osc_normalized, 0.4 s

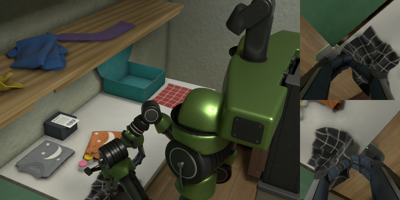R 436 -70 114, 0 0 -100, -70 -71 0, 0, tips 0 -7 142, 12 8 145, -12 9 145. L 431 97 106, 0 0 -100, 73 -68 0, 0, tips 0 4 141, 12 -2 143, -12 -7 145. Base. Camera -134 902 1040, 40 -77 -49, -88 -47 3

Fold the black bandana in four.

[0.006, -0.014, 0.011, 0.000, 0.000, 0.000, 1.00, 0.000, 0.000, 0.000, 0.000, 0.000, 0.000, 0.000, 0.000, 0.000, 0.010, 0.009, 0.030, 0.000, 0.000, 0.000, 1.00, 0.000, 0.000, 0.000, 0.000, 0.000, 0.000, 0.000, 0.000, 0.000, 0.000, 0.000, 0.000]
